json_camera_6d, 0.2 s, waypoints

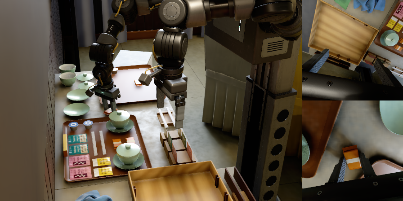R -182 40 1840, 8 81 58, -79 -30 53, 34. L 52 37 1170, 0 87 49, -39 -45 80, 110. Base. Camera 949, 0 -87 -49
{"right": {"position": [-0.182, 0.040, 1.840], "rotation": [-0.602, 0.507, -0.617, -0.794, -0.301, 0.529], "gripper": 0.034}, "left": {"position": [0.052, 0.037, 1.170], "rotation": [-0.920, 0.192, -0.343, -0.393, -0.449, 0.803], "gripper": 0.110}, "base": [0.000, 0.000, 0.000]}

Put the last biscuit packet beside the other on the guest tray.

{"right": {"position": [-0.182, 0.040, 1.840], "rotation": [-0.603, 0.506, -0.617, -0.794, -0.300, 0.529], "gripper": 0.031}, "left": {"position": [0.051, 0.037, 1.170], "rotation": [-0.920, 0.192, -0.342, -0.392, -0.449, 0.803], "gripper": 0.110}, "base": [0.000, 0.000, 0.000]}
